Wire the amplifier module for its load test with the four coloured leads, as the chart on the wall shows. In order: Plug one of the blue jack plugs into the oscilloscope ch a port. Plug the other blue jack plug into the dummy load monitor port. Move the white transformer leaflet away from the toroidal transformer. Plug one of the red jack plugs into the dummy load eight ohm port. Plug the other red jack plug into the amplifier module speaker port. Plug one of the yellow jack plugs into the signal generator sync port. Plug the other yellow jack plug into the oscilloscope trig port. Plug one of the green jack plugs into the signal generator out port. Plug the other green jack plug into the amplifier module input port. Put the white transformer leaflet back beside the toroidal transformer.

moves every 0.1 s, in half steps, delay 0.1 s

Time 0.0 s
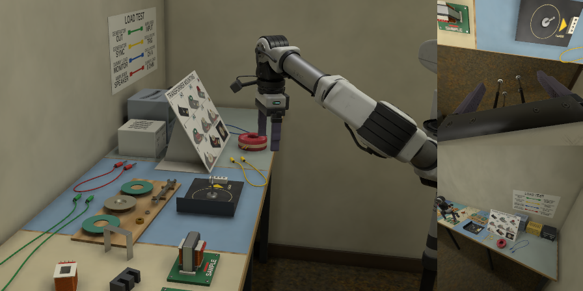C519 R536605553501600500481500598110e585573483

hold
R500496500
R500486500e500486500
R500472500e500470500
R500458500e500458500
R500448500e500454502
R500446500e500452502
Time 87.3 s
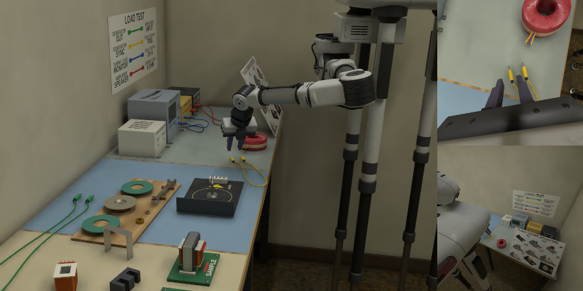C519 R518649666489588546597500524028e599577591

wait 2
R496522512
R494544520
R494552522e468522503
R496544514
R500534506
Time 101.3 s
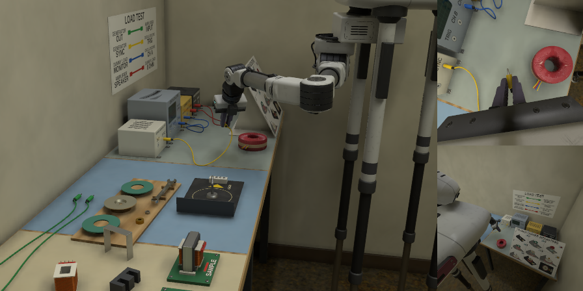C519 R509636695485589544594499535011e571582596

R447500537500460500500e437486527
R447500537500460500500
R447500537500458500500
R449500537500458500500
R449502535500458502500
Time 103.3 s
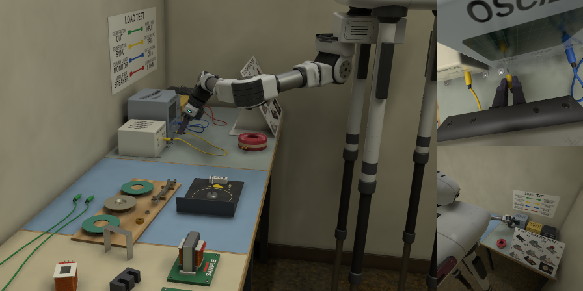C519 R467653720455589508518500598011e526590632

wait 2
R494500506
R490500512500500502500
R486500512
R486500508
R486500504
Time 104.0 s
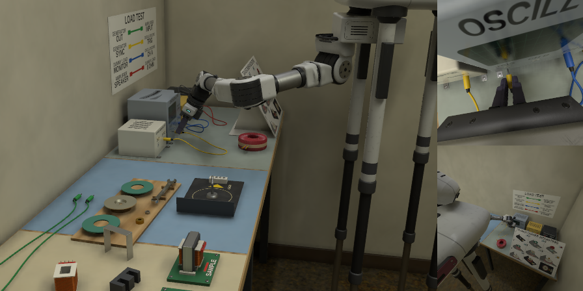C519 R465653722455589508518501598011e525590634

R488500502
R492500502
hold
hold
R490500502
R482500504e496492504
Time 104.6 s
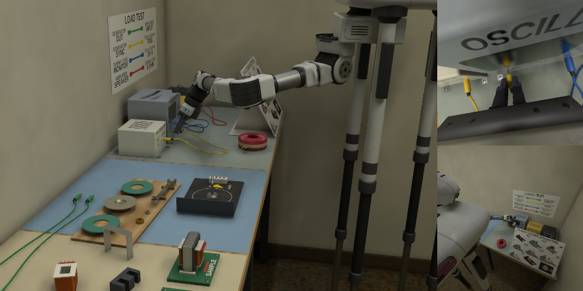C519 R463653722455589507517501598011e524590635

R478500506
R478500504
R478500504
hold
R486500502502500504500
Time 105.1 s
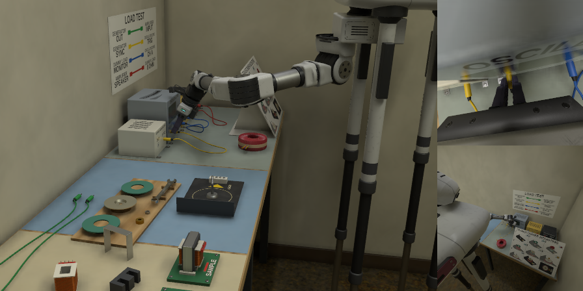C519 R461653722456590507517501598011e523589637

hold
hold
R496500502
R504500500
hold
R504500500
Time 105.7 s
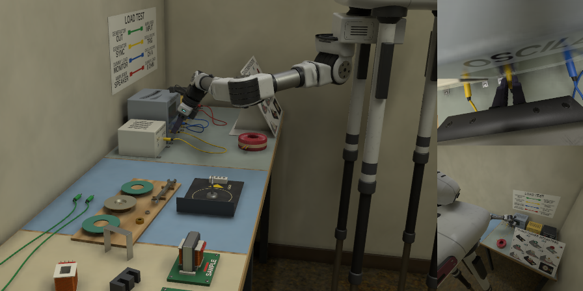C519 R461653722455589508517500599011e524590636

hold
hold
R502500500
R500500500500500500518
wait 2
R500500500
hold
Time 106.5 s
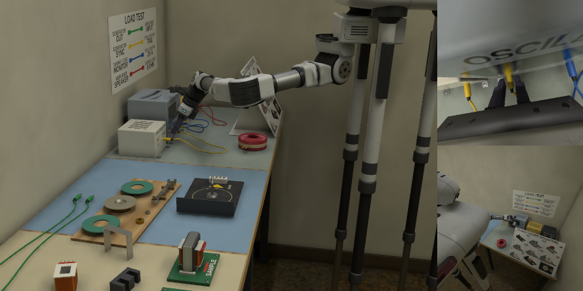C519 R461653723454589508517500599029e524590636

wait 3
R508476498500504500500
R518454498500510500500
R524450496500522500500e515470470
R526468497500530498500e519476466
R526478495500536498500e521484468
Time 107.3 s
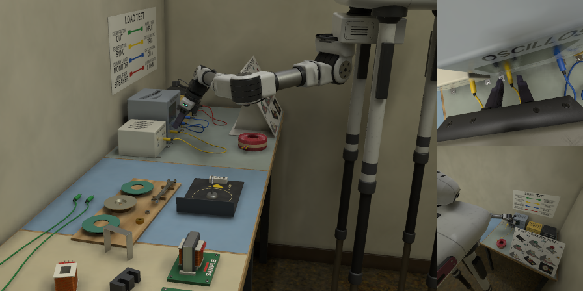C519 R464646722455589511524500597029e525587633

R528480497500536500500e523486466
R528478497500538500500
R528478497500538500500
R526476495500536500500
R528478497500536500500
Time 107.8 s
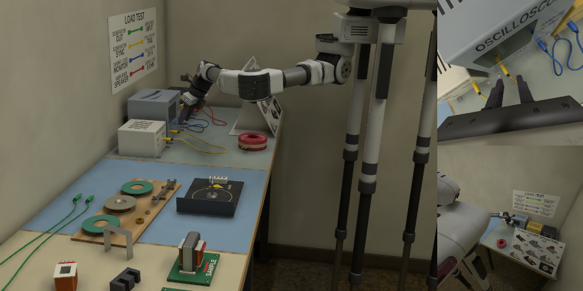C519 R471640721461589525553500585029e531583625

R528478497500536500500
R528480497500536498500e518488478
R526484495500532498500e516490482
R520486496500526500500e514494484
R512490498
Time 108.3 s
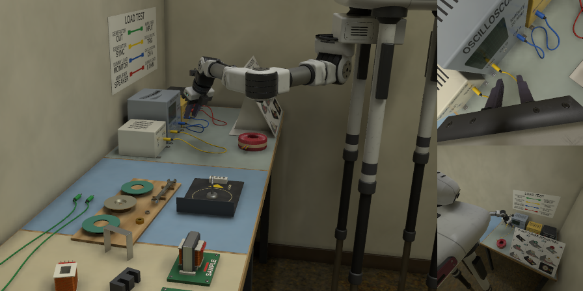C519 R477635720471589535576499565029e536581619

R504496500500506500500
hold
hold
hold
B500501500
B500503500
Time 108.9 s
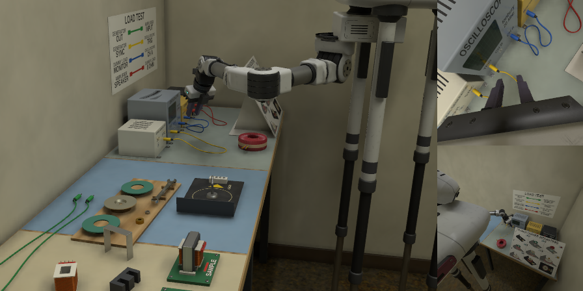C519 R479634720473589537581500559029e537580618

B501506499
B501510499
B502514499
B502517499
R500500498 B503521498
